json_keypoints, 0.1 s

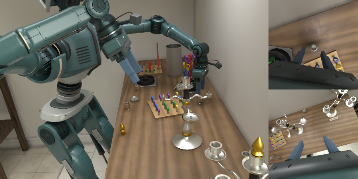R 435 -254 1183, 42 12 -90, 27 -96 0, 68. L 534 308 880, 0 1 -100, -17 -99 -1, 52. Base. Camera 708 -873 1439, -38 83 -41, 92 37 -10
{"right": {"points": [385.0, -268.5, 1291.2, 423.0, -212.2, 1182.9, 446.7, -296.6, 1182.9]}, "left": {"points": [534.2, 306.1, 1000.3, 528.0, 271.9, 879.8, 540.0, 343.3, 880.7]}, "base": [0.0, 0.0, 0.000]}

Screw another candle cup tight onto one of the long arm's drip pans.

{"right": {"points": [384.8, -268.1, 1290.9, 422.8, -211.9, 1182.6, 446.6, -296.3, 1182.7]}, "left": {"points": [532.9, 305.2, 983.8, 526.7, 270.9, 863.3, 538.8, 342.4, 864.2]}}
